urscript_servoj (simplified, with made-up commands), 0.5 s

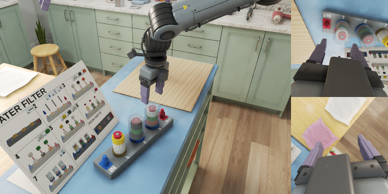R joints -8 2 12 128 23 -92 -17, 429 -382 353, 46 -14 -88, -29 -96 0, 94. L joints 29 52 -58 98 -68 -31 -146, 370 284 163, 1 -9 -100, 99 12 0, 66. Torso joints 757. Base. Camera 839 780 638, -54 -61 -58, -74 67 -1
right: servoj([-0.1390, 0.0422, 0.2136, 2.2320, 0.4071, -1.6102, -0.2973])
right: rq_move(0)
left: servoj([0.5012, 0.9115, -1.0202, 1.7062, -1.1788, -0.5456, -2.5437])
left: rq_move(75)
set_torso([0.757])
set_base([0.000, 0.000, 0.0000])

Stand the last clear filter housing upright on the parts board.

right: servoj([-0.1393, 0.0435, 0.2128, 2.2323, 0.4072, -1.6102, -0.2959])
left: servoj([0.3133, 1.0132, -0.9991, 1.9488, -0.9489, -0.4006, -2.6411])
set_base([0.000, 0.000, 0.0001])
